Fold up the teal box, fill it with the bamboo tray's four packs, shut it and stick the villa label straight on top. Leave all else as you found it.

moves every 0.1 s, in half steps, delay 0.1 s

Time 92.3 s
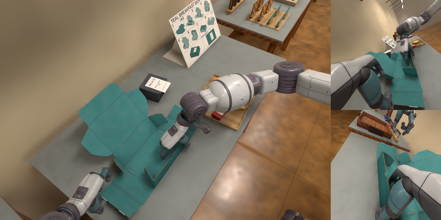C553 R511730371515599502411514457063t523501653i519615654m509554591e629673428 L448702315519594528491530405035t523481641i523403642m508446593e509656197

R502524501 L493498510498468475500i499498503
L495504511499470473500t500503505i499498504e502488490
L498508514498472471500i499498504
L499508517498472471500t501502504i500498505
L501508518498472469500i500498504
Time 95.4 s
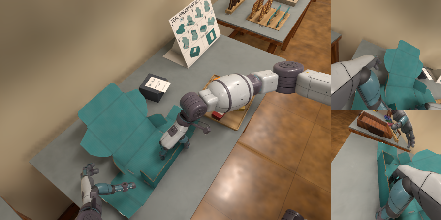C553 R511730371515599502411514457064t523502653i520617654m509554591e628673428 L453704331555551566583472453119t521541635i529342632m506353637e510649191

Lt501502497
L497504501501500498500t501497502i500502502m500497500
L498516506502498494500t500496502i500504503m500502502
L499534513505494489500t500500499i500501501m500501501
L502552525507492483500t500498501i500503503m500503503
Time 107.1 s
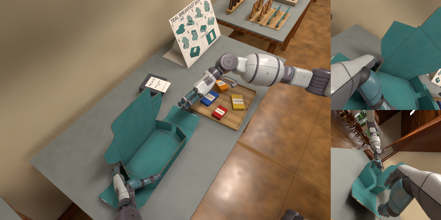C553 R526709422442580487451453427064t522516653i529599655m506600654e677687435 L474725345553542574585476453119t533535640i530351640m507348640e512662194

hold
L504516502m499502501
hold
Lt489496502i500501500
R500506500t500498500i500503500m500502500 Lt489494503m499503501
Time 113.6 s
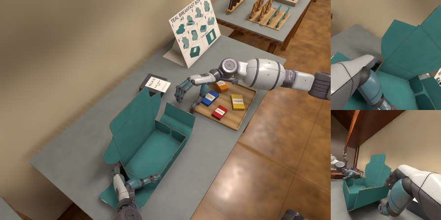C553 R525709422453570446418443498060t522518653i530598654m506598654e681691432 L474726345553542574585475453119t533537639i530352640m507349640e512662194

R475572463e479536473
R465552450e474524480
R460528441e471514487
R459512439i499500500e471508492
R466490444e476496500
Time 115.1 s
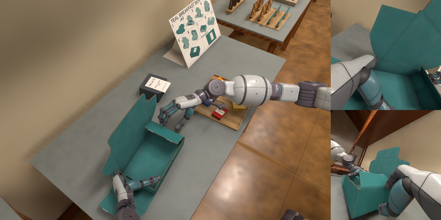C553 R507713395447572456426435482058t522517653i526592654m506599654e665698426 L474725344554542573584474452119t531538638i529352640m506351641e513663194

R493510466534480517500i507515502
R492506488538482512500i502503500 Lt491496502i500499500
R495508491538482508500i500499500 L501514503m500499500
R495506491538484503500i499497500 L503514503t490496502i500499499
R497510488537484501500i499496500 Lt490497501
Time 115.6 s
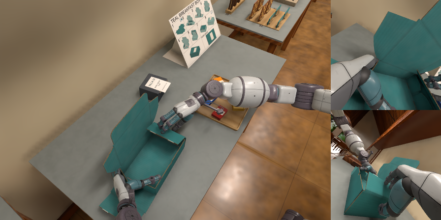C553 R505714390443576470440436452064t522517653i532604655m506599654e661698424 L474726345554542573584475453119t531536639i530352641m506352641e513663194

R496508489537484501500i499496500 L503516503
R496512489536484498500i499496499 Li500499500
R491512490534486491500 L502516505
R488514493533488484500i499497499e455442524
R485516495530490476500i500497500e445438522 Lt490498501
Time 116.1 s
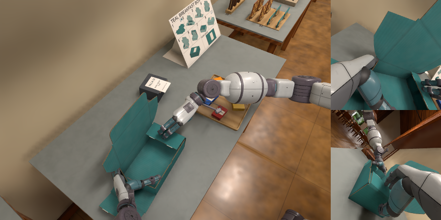C553 R504716388446584488448456427062t522517653i530600654m506599654e655690429 L474726345554542573584474452119t532536640i530350640m507351641e513663194

R486518498526494470500t500502500m500499500e436438516
R485520500521496468500t500503500e434446506 Lm499499500
R486520503520498469500t500506500i500497500m500498500
R489522504518498473500
R491522505517500477500t500505500i500497500m500498500
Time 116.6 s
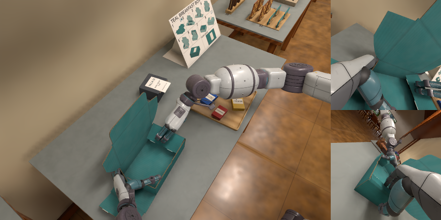C553 R502721388468595504446485417057t522520653i530597654m506598654e640676432 L474726345553542573585475453119t532537639i530350640m507351642e513663194

R493522506516500479500t500504500i500497500m500497500
R495520507516500479500i500496500m500497500
R496518505515500480500t500503500i500496500m500497500
R495518507516500483500t500503500i500496500m500497500
R494516504518500484500t500503500m500497500
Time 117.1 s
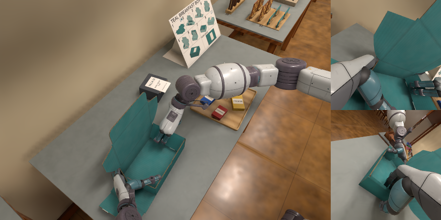C553 R502725390486598517445507417047t522526653i530593654m506594654e629669430 L474726345553542573585475453119t532537639i530350640m507351642e512663194

R496516505521500483500t500503500i500497500
R496516505523502482500t500503500i500496500m500498500
R498516506522502484500t500503500m500497500e460470487
R500514509514506489500e477480492
R503512514504512495500i500497500e497492501
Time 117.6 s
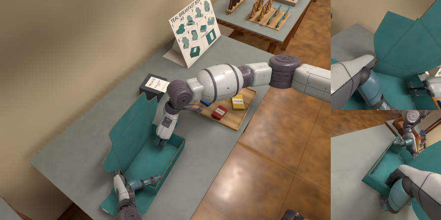C553 R502728391500594534447529420039t522530653i530590654m506590654e619663427 L474726345553542574585475453119t532537639i530350640m507351642e512663194

R505512518t500501499
R505510518497504501500
R504510515497500503500
R503510514494500504500
R503510514489498506500
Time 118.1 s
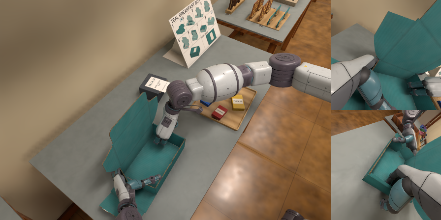C553 R503729393502594534444529423038t522532652i530589654m506590654e620662427 L474726345553542574585475453119t532537639i530350640m507351642e512663194

R504510515485498509500
R504510515481498514500
R504510515477498514500
R504510515473496517500t500501500
R504510515473494517500t500502500i500496499m500497499
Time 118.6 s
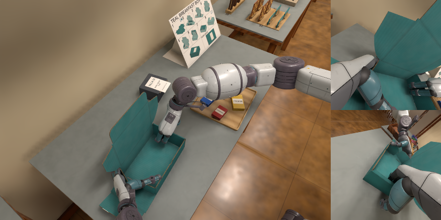C553 R504730393493598520444513418038t522532652i530590655m506591655e627668430 L474726345553542574585475454119t532537639i530350640m507351642e512662194

R503508514472494519500t500503500i500495499m500496499
R501504513478496515500t500503500i500494499 Lt488498501m498498499
R499504506497502503500t500505499i500492499m500494499 Lt486498501
R497502501512504492500t500505499i499491499e486474507 Lt485497501
Rt500505499i499491499m500493499 Lt483496501m498497499
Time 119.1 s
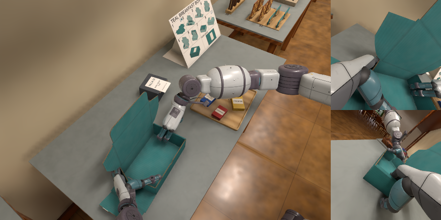C553 R504731394481598503447492416033t523536652i530589654m506590654e635677429 L474726345553542574585475454119t532537639i530350640m507351641e512662194

R498502506t500505499i500491498m500494499 Lt482496501
R499504508t500506499i500491498m500494499 L503516503t480496501m498497499
Rt500506499i500490498m500493499 Lt479495501m498497498
R497502501500500500500t500505499i499490498 Lt481495501m497497498
Rt500505499i499489498m500492498 Lt480495501
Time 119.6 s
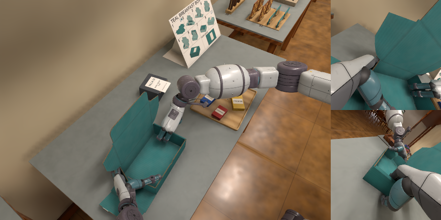C553 R504731394485599508446498416020t523544650i530584654m506585654e633674430 L474726345552542574585474454119t530537639i530350640m507350641e512662194

Rt500505498i499489497m500493498 Lt479494501m497498499
R499502508t500506498i500489497m500493498 Lt478494501
Rt500505498i500489497m500493498 Lt476493501
R498502510501502498500t500504499i500489497
R497502512509504495500t500504499i499488497m500493498 L502516501t476492501m496499500
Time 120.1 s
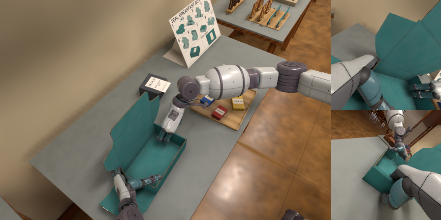C553 R504731393485599508446498416007t523552648i530579653m506580653e632674430 L474726346552542574585473455119t529537638i530350640m506349640e512661195

R494502513517506492500t501504499i499488497 L500514500
R493502517520506489500t501505499i500487496m500492498 Lt476493500
R492506518521506487500i500486496 L499516502t477495500
R494506519515506491500t501506498 L499514502t477497499m499500501
Rt500507497i499485495m500491497 L498514504m500501501
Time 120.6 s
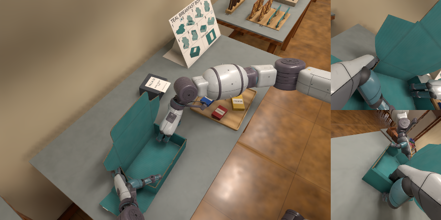C553 R504731393491598518444510417006t523554648i530579654m506580654e627669429 L474725345552543574586474456119t527535639i530350640m504348640e511660194

Rt500509496i499484495 L500514504t475498498m502501501
L500512504m503501500
Rt501510496i499483495m500490497 L500510504t475498498
Rt501511495 Lt475499497
Ri499482494
